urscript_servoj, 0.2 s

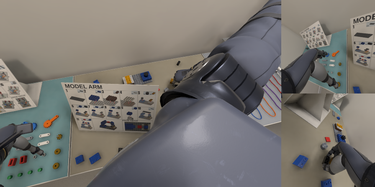R joints 20 101 -96 100 35 28 19, 200 -504 39, 0 0 -100, 80 60 0, 15, tips 15 25 124, 15 66 125, 6 44 65, -10 40 58, -21 40 53. L joints 18 25 -21 144 17 -115 36, 404 177 250, 0 0 -100, -100 0 0, 96, tips 15 12 123, 21 -106 124, 4 -106 125, -13 -107 122, -28 -104 102. Torso joints 833. Base. Head -46 62. Camera 95 -48 685, 33 -34 -88, -72 -69 0
servoj([0.3461, 1.7706, -1.6794, 1.7502, 0.6105, 0.4902, 0.3399]) # right
rq_move(215) # right
set_thumb([0.015, 0.025, 0.124]) # right
set_index([0.015, 0.066, 0.125]) # right
set_middle([0.006, 0.044, 0.065]) # right
set_ring([-0.010, 0.040, 0.058]) # right
set_little([-0.021, 0.040, 0.053]) # right
servoj([0.3098, 0.4412, -0.3692, 2.5131, 0.2883, -2.0100, 0.6353]) # left
rq_move(0) # left
set_thumb([0.015, 0.012, 0.123]) # left
set_index([0.021, -0.106, 0.124]) # left
set_middle([0.004, -0.106, 0.125]) # left
set_ring([-0.013, -0.107, 0.122]) # left
set_little([-0.028, -0.104, 0.102]) # left
set_torso([0.833])
set_base([0.000, 0.000, 0.0000])
set_head([-0.8106, 1.0791])

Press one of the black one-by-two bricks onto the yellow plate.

servoj([0.3714, 1.8715, -1.6764, 1.9057, 0.6625, 0.4204, 0.3094]) # right
rq_move(253) # right
set_thumb([0.016, 0.044, 0.119]) # right
set_index([0.017, 0.047, 0.119]) # right
set_middle([0.006, 0.044, 0.064]) # right
set_ring([-0.010, 0.041, 0.057]) # right
set_little([-0.021, 0.041, 0.052]) # right
servoj([0.3091, 0.4418, -0.3679, 2.5132, 0.2892, -2.0092, 0.6350]) # left
set_base([0.000, 0.000, -0.0001])
